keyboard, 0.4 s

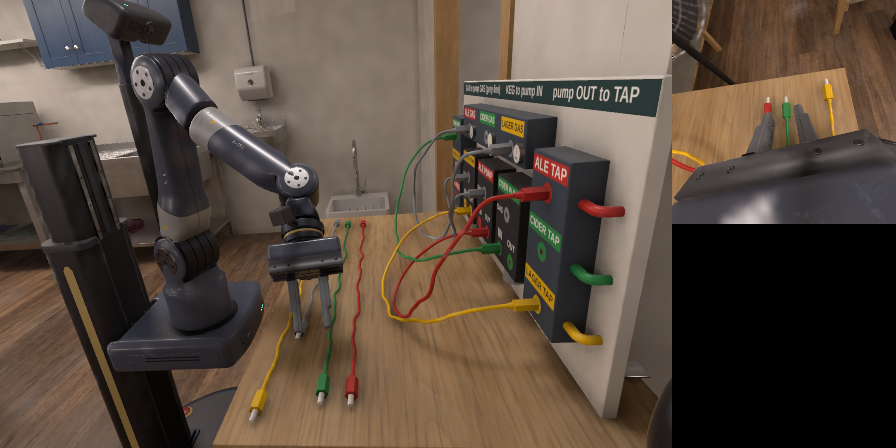R -66 313 463, 6 71 -70, -100 0 -8, 31. Base. Camera 404, -3 34 94, 99 10 0

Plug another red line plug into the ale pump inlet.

> d44 f38 s14 e11
